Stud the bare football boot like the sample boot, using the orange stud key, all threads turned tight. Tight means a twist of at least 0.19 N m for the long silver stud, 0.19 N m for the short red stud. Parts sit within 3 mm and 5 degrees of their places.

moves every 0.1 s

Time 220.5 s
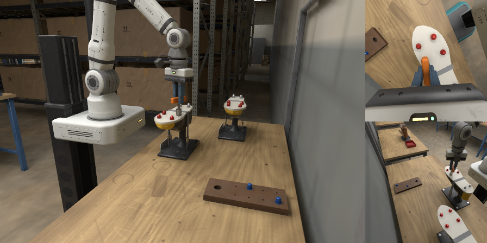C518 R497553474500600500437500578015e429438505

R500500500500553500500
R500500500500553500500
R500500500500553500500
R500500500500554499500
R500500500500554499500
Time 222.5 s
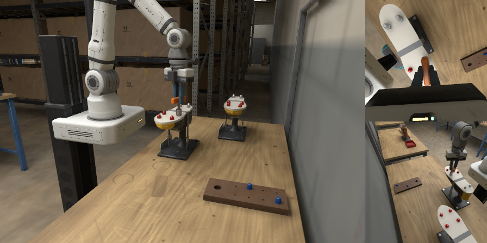C518 R497553474500600500573500431015e429439505

R499499500500514500500
R500499500500513500500
R500499500500510500500
R500499500500507500500
R500500500500498500500
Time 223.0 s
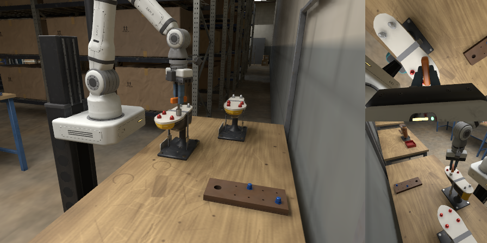C518 R497553474500600500561500421015e429439505

hold
hold
hold
hold
R500494500500499500500
R500488500500494500500
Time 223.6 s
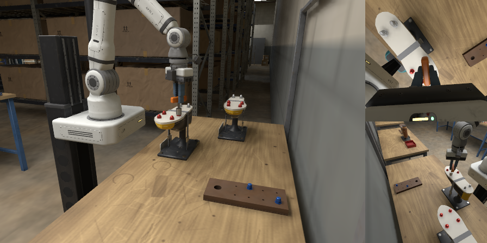C518 R497552474500600500565500424015e429438505

R500485500500476500500
R500486500500458500500
R501490502500449500500
R501496504500448500500
R502500507500448500500
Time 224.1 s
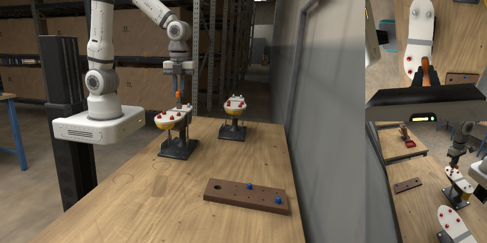C518 R497547475500600500600500493015e426438506

R503500511500448500500
R504500515500447500500
R505500517500447500500
R506500518500448500500
R507499520500448500500
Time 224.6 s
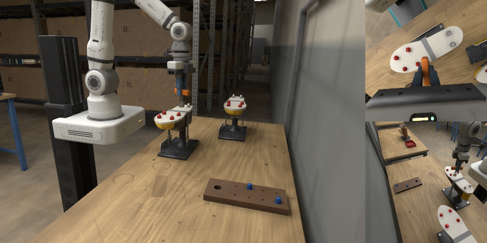C518 R500547482500600500569500572015e426438508

R507499522500447500500
R507500523500447500500
R507500523500448500500
R507500522501448500500
R507499522501448500500
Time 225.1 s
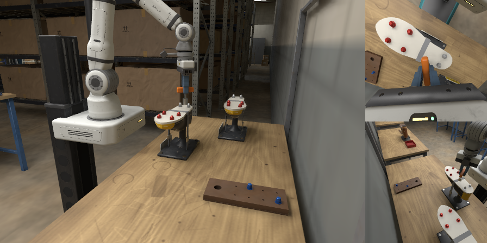C518 R504547496500600500469500595015e427438509

R507500521500448500500
R506500520500448500500
R505500518500448500500
R505499515500447500500
R504499512500447499500
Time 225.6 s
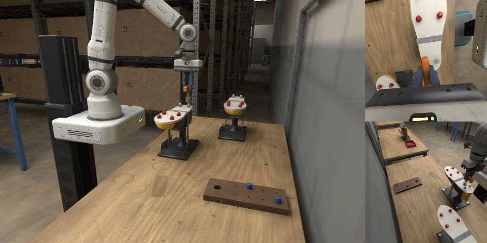C518 R507547505500600500404500528015e429438511

R503499508501448500500
R501500505501450500500
R501505502500458500500
R500510501500470499500
R500510500500484500500
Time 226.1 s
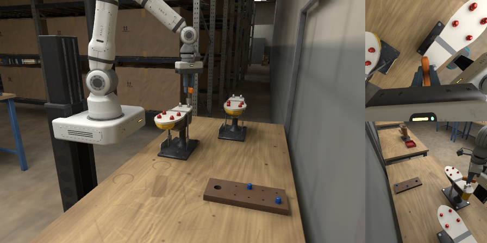C518 R507550507500600501410500456015e430438511

R499508500500494500500
R500506500
R500504500
R500504500
R499504500
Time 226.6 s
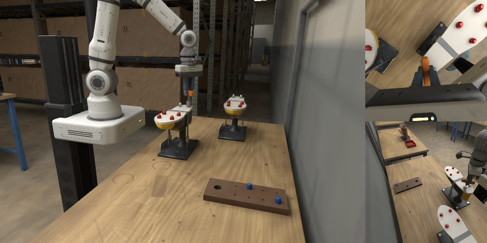C518 R507553507500600500411500454015e432439511

hold
hold
hold
R500499500500522500500
R500499500500544501500
R500499500500553501500
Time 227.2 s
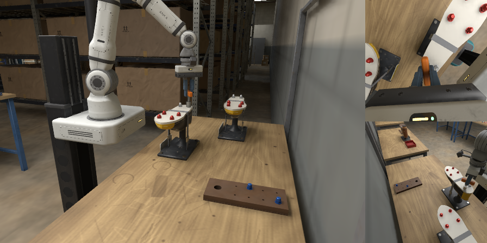C518 R507553507500600500401500484015e433439511

R500500500500553500500
R499500500500553500500
R500500500500553500500
R500500500500553500500
R500500500500553500500
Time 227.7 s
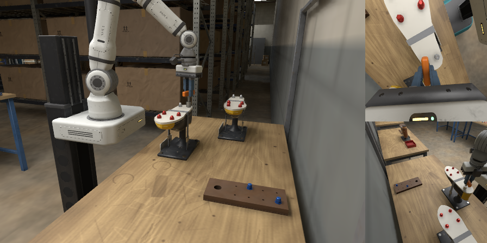C518 R507553507500600500432500573015e433439511

R500500500500553500500
R500500500501553500500
R500500500500553500500
R500500500500554500500
R500500500500554500500
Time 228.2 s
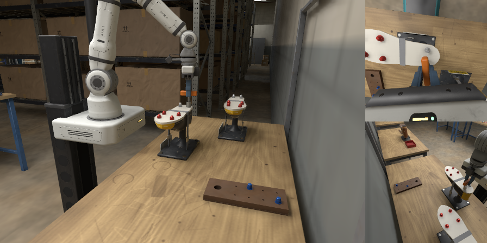C518 R507553507500600500523500597015e433439511

R500500500500553500500
R499500500500553500500
R499500500500553500500
R499500500500553500500
R500500500500551500500
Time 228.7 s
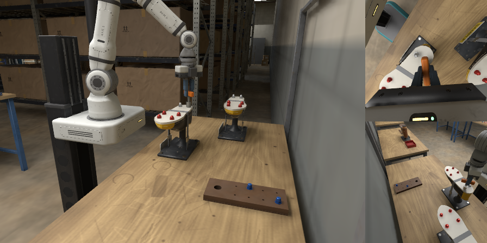C518 R507553507500600500594500535015e433439511

R500499500500540500500
R500499500500528500500
R499499500500522500500
R499499500500520500500
R499499500500517500500
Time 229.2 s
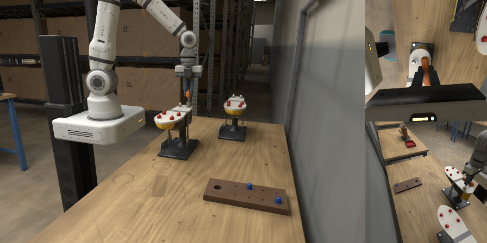C518 R507553507500600500598500480015e433439511

R499499500500514500500
R499499500500513501500
R500499500500513501500
R499499500500510500500
R499499500500507500500
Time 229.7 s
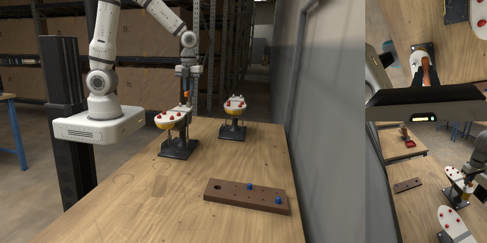C518 R507553507500600500591500458015e433439511

R499499500500506500500
R499499500500505500500
R499499500500505500500
R499499500500505500500
R499499500500505500500
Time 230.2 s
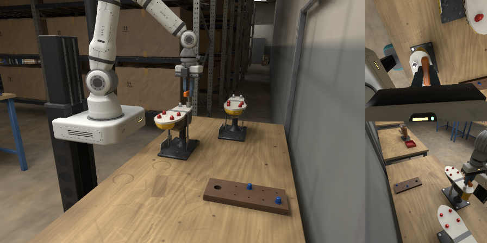C518 R507553507500600500587500451015e433439511

R500499500500499500500
hold
hold
R500500500
hold
R500498500
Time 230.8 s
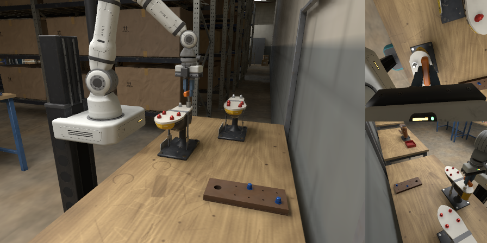C518 R507553507500600500588500452015e433439511

R500493500500498500500
R499489500500490500500
R499486500500472500500
R500487500500456500500
R500492500500448500500
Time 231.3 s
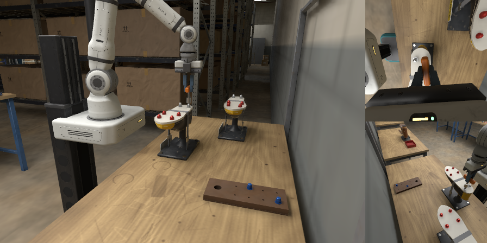C518 R507548507500600500599500487015e429438511

R499497501500447500500
R497500501500447500500
R496500501500447500500
R495499502500447500500
R494499502500447500500
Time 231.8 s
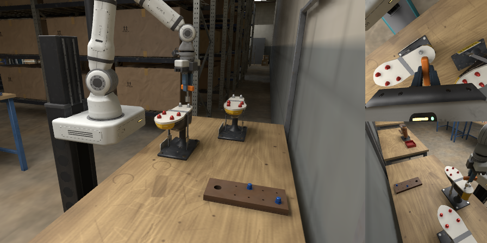C518 R506547508500600500573500569015e427438511

R494500502500447500500
R493500502500447500500
R493500502500447500500
R493500503500447500500
R493500503500447500500
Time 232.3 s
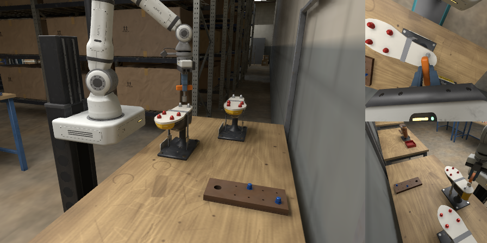C518 R502547509500600501474499596015e424438511

R493500502500447500500
R494499502500447500500
R495499502500447500500
R495499501500447499500
R496500501500448499500
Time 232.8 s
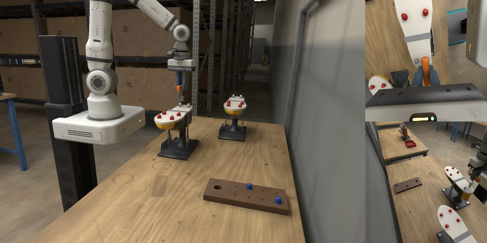C518 R499547510500600500405500531015e421437512

R497500501500448500500
R498502501499450500500
R499506500500460500500
R499510500500472500500
R500509500500486500500
